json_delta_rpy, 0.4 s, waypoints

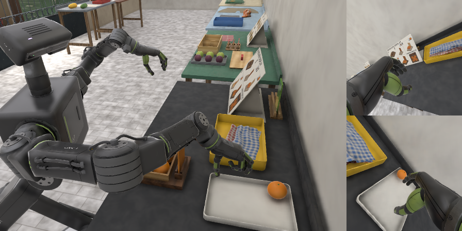R 620 -151 119, 10 -10 -99, 99 0 10, 77, tips 15 1 124, 24 92 125, 6 93 125, -10 40 66, -21 39 59. L 392 358 285, 30 6 -95, -94 -16 -31, 42, tips 15 -18 125, 21 -75 125, 4 -75 125, -12 -75 121, -28 -78 109. Base. Camera 407 -777 711, 4 86 -51, 100 -6 -2

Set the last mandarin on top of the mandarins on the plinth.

{"right": {"position": {"x": 161.0, "y": -9.0, "z": -9.9}, "rotation": {"roll": 0.6, "pitch": -10.9, "yaw": -2.7}, "thumb": {"thumb_x": 0.0, "thumb_y": -0.2, "thumb_z": 0.0}, "index": {"index_x": 0.0, "index_y": 0.2, "index_z": 0.0}, "ring": {"ring_x": -0.1, "ring_y": 0.7, "ring_z": -0.8}, "little": {"little_x": 0.7, "little_y": 0.2, "little_z": -0.6}}, "left": {"position": {"x": -0.2, "y": 0.0, "z": 0.0}, "thumb": {"thumb_x": 0.1, "thumb_y": 0.6, "thumb_z": -0.2}, "index": {"index_x": 0.0, "index_y": 0.1, "index_z": -0.1}, "ring": {"ring_x": 0.0, "ring_y": -0.1, "ring_z": 0.0}, "little": {"little_x": 0.1, "little_y": -0.1, "little_z": -0.2}}, "base": {"forward": 0.1, "left": 0.0, "turn_left": 0.0}}
